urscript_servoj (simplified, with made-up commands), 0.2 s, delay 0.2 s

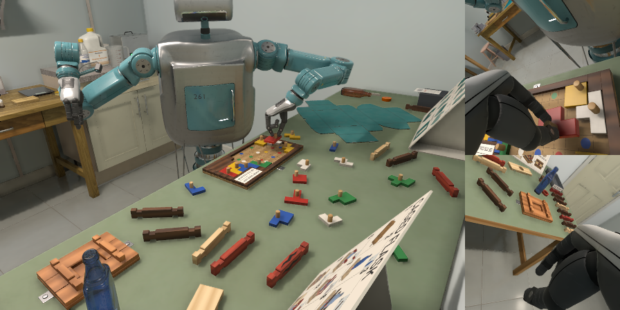R joints 7 57 49 133 73 -106 17, 380 -441 975, 0 0 -100, 100 0 0, 12, tips 15 28 125, 15 65 126, 7 43 74. L joints 60 74 -54 132 107 -70 -54, 334 215 854, 0 0 -100, 25 97 0, 0, tips 16 -36 125, 16 -59 126, 6 -44 68. Torso joints 202. Base. Camera 1410 -153 1310, -89 17 -43, 20 98 -3
right: servoj([0.1258, 1.0023, 0.8483, 2.3141, 1.2740, -1.8508, 0.2881])
right: rq_move(224)
right: set_thumb([0.015, 0.028, 0.125])
right: set_index([0.015, 0.065, 0.126])
right: set_middle([0.007, 0.043, 0.074])
left: servoj([1.0457, 1.2836, -0.9385, 2.3116, 1.8648, -1.2210, -0.9410])
left: rq_move(254)
left: set_thumb([0.016, -0.036, 0.125])
left: set_index([0.016, -0.059, 0.126])
left: set_middle([0.006, -0.044, 0.068])
set_torso([0.202])
set_base([0.000, 0.000, 0.0000])

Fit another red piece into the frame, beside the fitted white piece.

right: rq_move(223)
right: set_thumb([0.015, 0.028, 0.124])
right: set_index([0.015, 0.066, 0.126])
right: set_middle([0.006, 0.043, 0.074])
left: servoj([1.0385, 1.2676, -0.9465, 2.3249, 1.8660, -1.2398, -0.9678])
left: rq_move(255)
left: set_thumb([0.017, -0.041, 0.123])
left: set_index([0.016, -0.053, 0.124])
set_base([0.000, 0.000, 0.0001])
